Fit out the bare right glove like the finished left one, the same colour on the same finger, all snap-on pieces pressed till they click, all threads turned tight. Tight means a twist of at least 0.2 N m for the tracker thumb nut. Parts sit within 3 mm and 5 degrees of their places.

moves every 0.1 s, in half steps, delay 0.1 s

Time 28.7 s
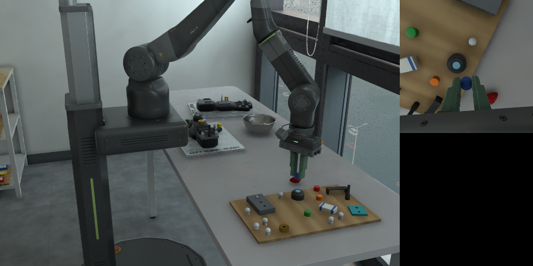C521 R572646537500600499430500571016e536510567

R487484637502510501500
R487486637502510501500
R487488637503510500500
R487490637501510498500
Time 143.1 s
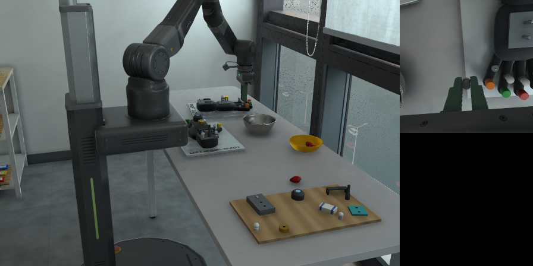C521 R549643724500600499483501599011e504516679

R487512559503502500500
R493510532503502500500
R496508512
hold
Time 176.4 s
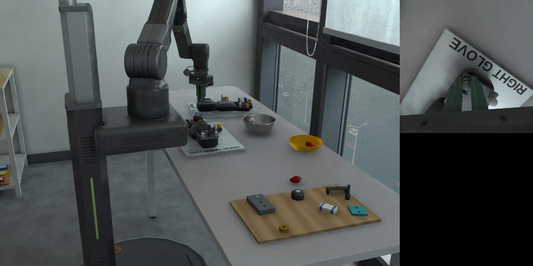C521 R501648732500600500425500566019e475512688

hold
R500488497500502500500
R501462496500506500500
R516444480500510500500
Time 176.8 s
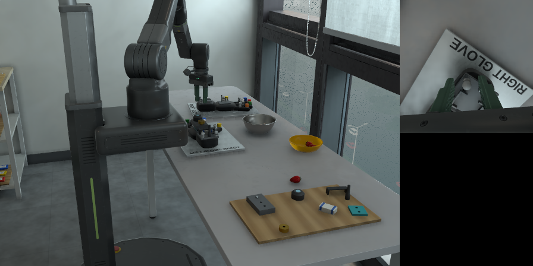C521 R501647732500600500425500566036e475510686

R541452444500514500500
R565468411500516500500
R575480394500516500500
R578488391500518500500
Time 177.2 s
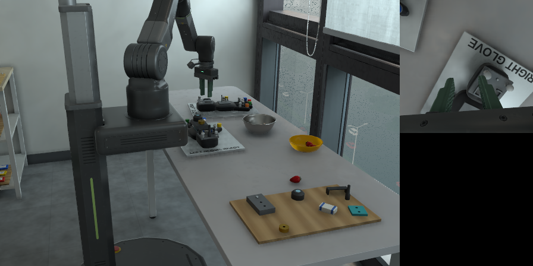C521 R509638721500600500431500573036e479502679

R575494388500518500500
R573496387500520500500
R573498384498520499500
R570500382498522499500
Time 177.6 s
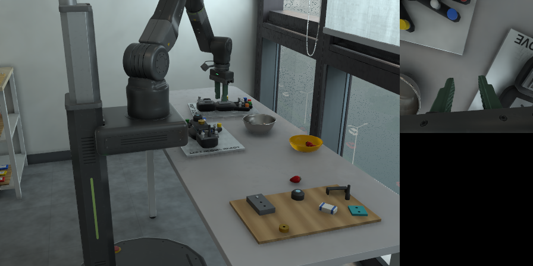C521 R525637698499600501442499581036e491497668

R567500382498522499500
R565500381498524499500
R564502380498524499500
R562504381501524498500
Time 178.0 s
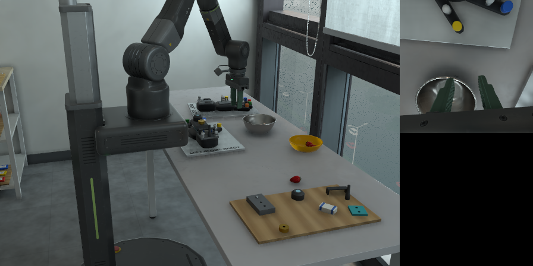C521 R541637670500600500458500591036e507494653

R559504379500524500500
R558504377498526499500
R556504376498526499500
R554506375498526499500
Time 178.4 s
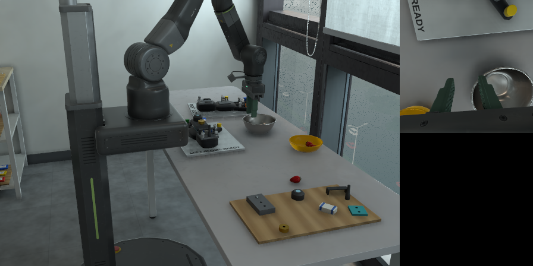C521 R554638644500600501476499597036e519494638

R552506375498526499500
R550506374498526499500
R547508374498526499500
R546508373500526500500
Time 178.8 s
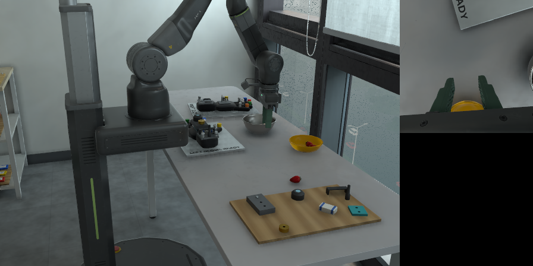C521 R563639621500600500492499600036e526496625

R544508372500524500500
R540510371498524499500
R537510371498526499500
R537510371498526499500
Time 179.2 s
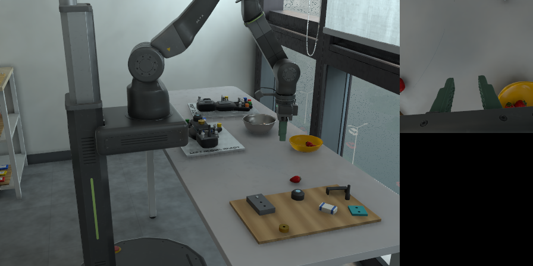C521 R574642590500600501513499599036e535501602

R535510370498524499500
R531510372497522500500
R527510371497522500500
R525512370498522499500
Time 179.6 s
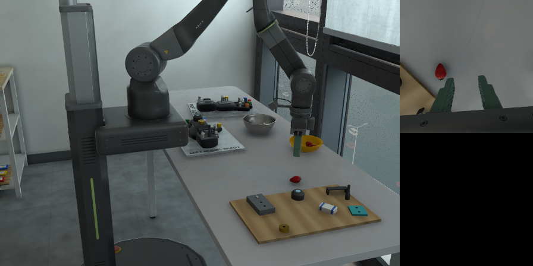C521 R580644566500600501529499596036e538506589

R525512370498520499500
R523514370500520500500
R520514371500518500500
R517516374498518499500
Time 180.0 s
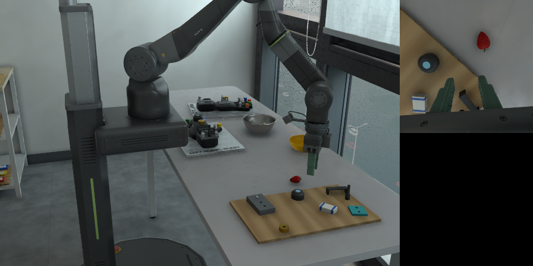C521 R586647538500600501543500590036e541514571

R513516386498516499500
R510516406498514499500
R506516434498514499500
R502514461498510499500
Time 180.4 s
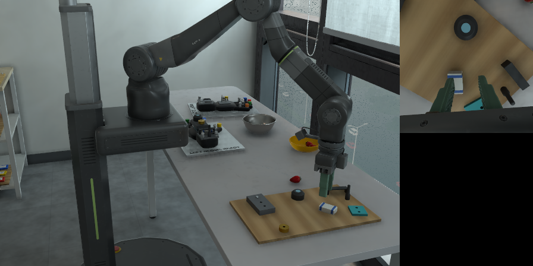C521 R589651513500600501554499584036e541525557

R500508484
R498504496
R499502502
R499500502500502500500
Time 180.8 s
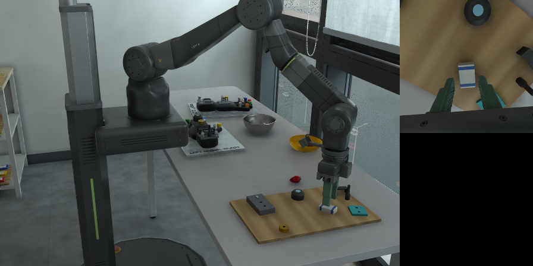C521 R590653508500600500557500582036e542529553

hold
hold
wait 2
R496498505
hold
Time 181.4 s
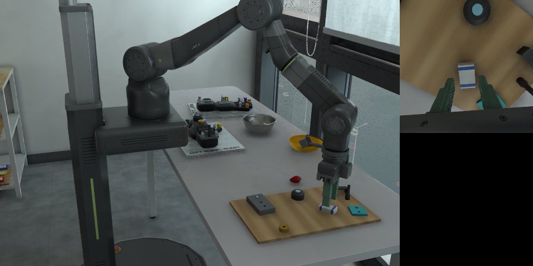C521 R590654508500600500558500581036e542529553

hold
hold
R498514503
R498530503
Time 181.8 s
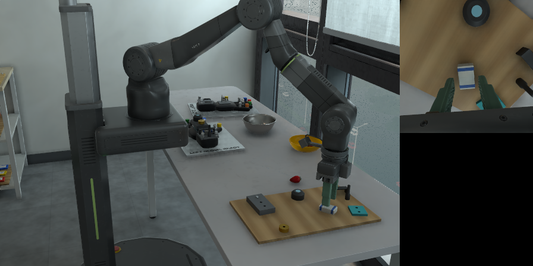C521 R589654508500600500558500581036e542529554

R499532502
R497522500
R497508500
hold
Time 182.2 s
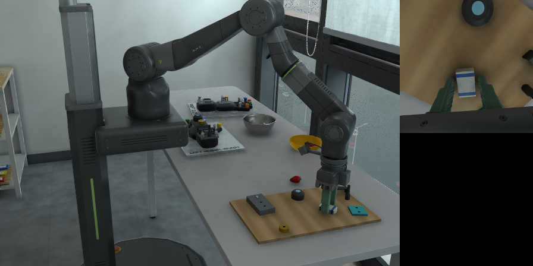C521 R589660508500600500558500581036e543533553

hold
R499498502500500500463
hold
hold
hold
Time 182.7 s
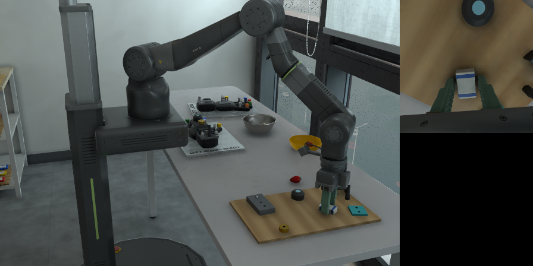C521 R589660509500600500558500581026e543534553

hold
hold
R497486508500494500500
R495464519500486500500
R492450549498480499500
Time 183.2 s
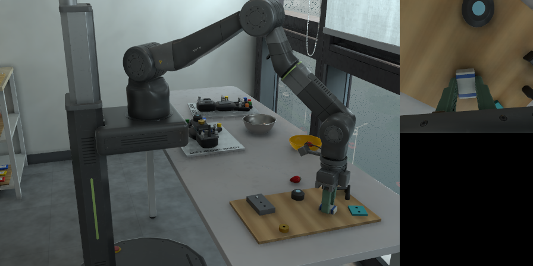C521 R589659509500600500557500582026e543533553

R484450589500478500500
R479458618500474500500
R477464630500472500500
R475470633500470500500
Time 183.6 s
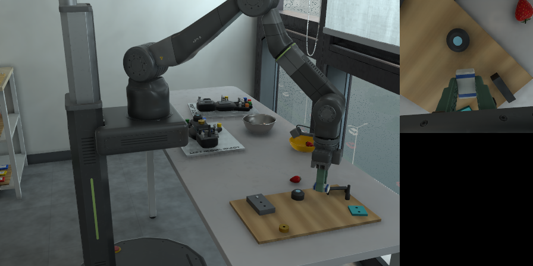C521 R587650525500600500542500591026e541519564

R472474633502468501500
R469478633502466501500
R469480633500464500500
R468480635500462500500
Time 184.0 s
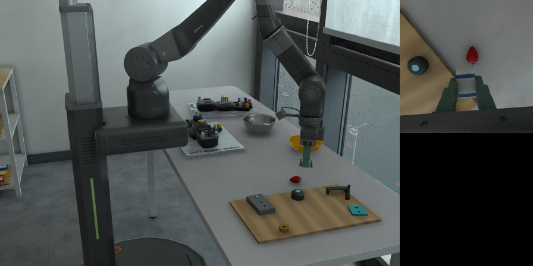C521 R581644557500600500517500599026e538506586

R467482634502460501500
R465484633502460501500
R462486633500460500500
R461486632500458500500
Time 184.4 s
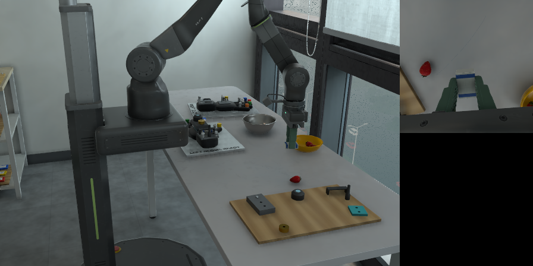C521 R574641586500600500488500599026e533499605

R461486632503458500500
R458488632503456500500
R456488631502456501500
R455490630500456500500
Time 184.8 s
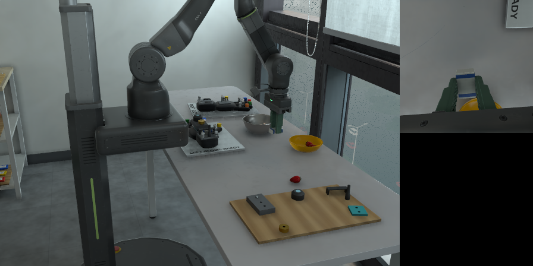C521 R567638610500600500461500592026e528496618

R455490630500456500500
R452490630502458501500
R452492630502458501500
R450494629502456501500
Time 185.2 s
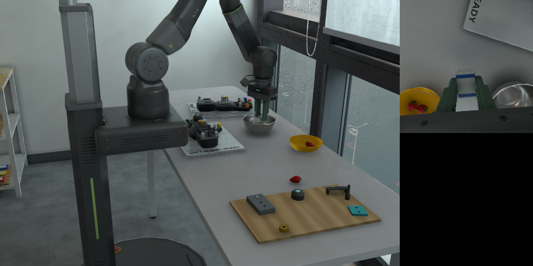C521 R557636638500600499434501575026e519493636

R449494627502458501500
R449494627503460500500
R447496626503460500500
R444496627502460501500
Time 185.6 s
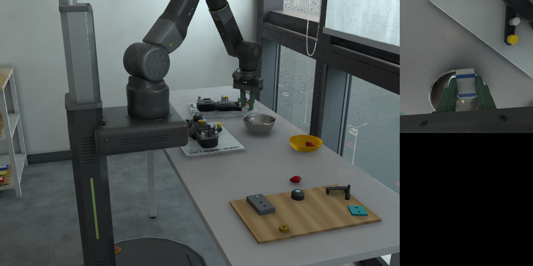C521 R546635665500600500414500551026e508493651

R443496625502462501500
R441498624500464500500
R440500623500464500500
R438502622502466501500
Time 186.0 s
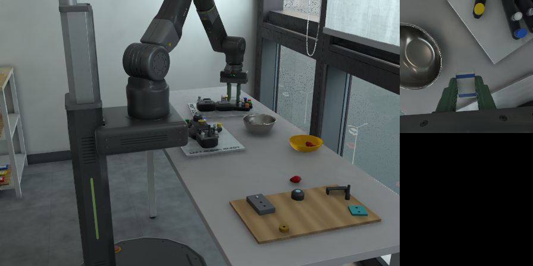C521 R534635692500600500403500525026e497496664

R436502620502468501500
R435504619502472501500
R433508618502474501500
R438514609503476500500
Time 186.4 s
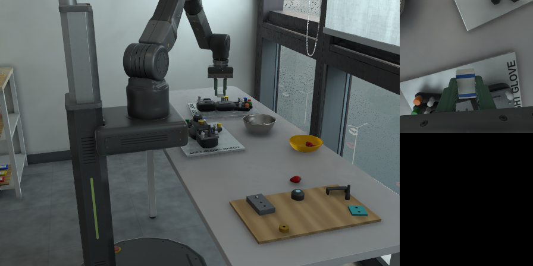C521 R521636718500600499400500501026e486502676

R443522595503478500500
R459530569502484501500
R479538534500492500500
R495534509
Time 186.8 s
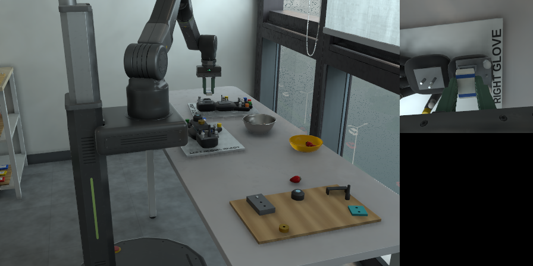C521 R509641739500600500401500485026e479512687

R500518497
R500504497
R500500497
hold
